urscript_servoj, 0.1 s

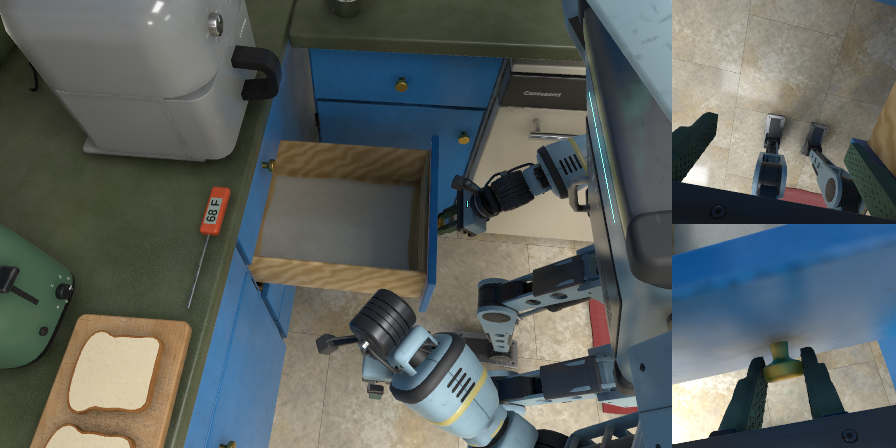R joints -17 15 -14 104 -23 -29 38, 234 -250 568, 60 -1 -80, -1 -100 0, 30. L joints 30 10 -30 113 13 -114 34, 364 135 735, 0 0 -100, 0 -100 0, 110. Torso joints 437. Camera 376 335 1569, 10 -49 -87, -99 -12 -5
servoj([-0.3011, 0.2583, -0.2403, 1.8191, -0.3954, -0.5036, 0.6606]) # right
rq_move(187) # right
servoj([0.5210, 0.1714, -0.5212, 1.9742, 0.2232, -1.9860, 0.5985]) # left
rq_move(0) # left
set_torso([0.437])

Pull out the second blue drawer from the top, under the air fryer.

servoj([-0.3003, 0.2667, -0.2486, 1.8169, -0.3843, -0.5061, 0.6576]) # right
rq_move(255) # right
servoj([0.5214, 0.1714, -0.5208, 1.9754, 0.2233, -1.9867, 0.5985]) # left
